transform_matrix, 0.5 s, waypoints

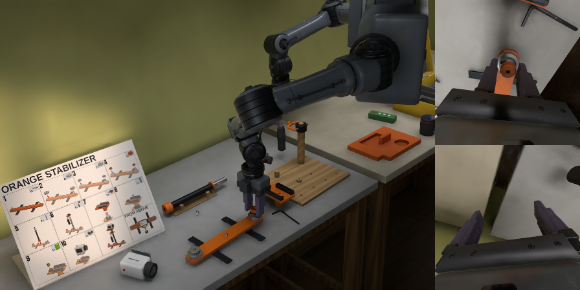R 395 -309 104, 0 0 -100, 0 100 0, 94. L 363 256 50, 0 0 -100, -88 48 0, 36. Base. Camera -32 1708 1049, 29 -84 -46, -95 -30 -6
right matrix: -1.000 0.000 0.000 0.395 0.000 1.000 0.000 -0.309 0.000 0.000 -1.000 0.104; gripper: 0.094
left matrix: -0.481 -0.877 0.002 0.363 -0.877 0.481 0.004 0.256 -0.004 0.000 -1.000 0.050; gripper: 0.036
base: 0.000 0.000 0.000

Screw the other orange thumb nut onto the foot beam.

right matrix: -1.000 0.000 0.000 0.395 0.000 1.000 -0.001 -0.309 0.000 -0.001 -1.000 0.104
left matrix: -0.060 -0.998 0.003 0.398 -0.998 0.060 0.002 0.186 -0.002 -0.003 -1.000 0.099; gripper: 0.041
